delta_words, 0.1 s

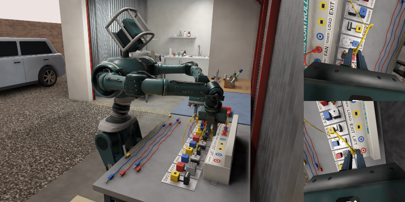R 265 395 874, 12 96 26, 91 0 -40, 14. L 257 425 1134, -11 96 -27, -92 1 40, 14. Base. Camera 603, 0 28 96, 100 -1 0

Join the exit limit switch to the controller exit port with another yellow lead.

R right 34 down 8 away 32 tipaway 9 tipright 4 close 14 L left 23 down 20 near 40 tipnear 9 tipleft 4 close 14
